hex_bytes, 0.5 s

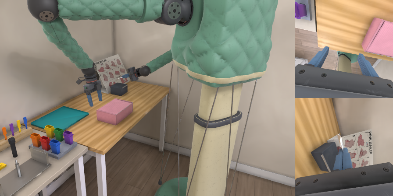R -179 605 1850, -85 38 37, -34 -93 16, 0. L -293 586 1285, 16 98 -7, 43 0 90, 80. Base. Camera 798, 1 39 92, 100 -3 0

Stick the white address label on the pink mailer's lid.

D387475C48ED7E4802FFF7FC8047FD80080080045B800800800
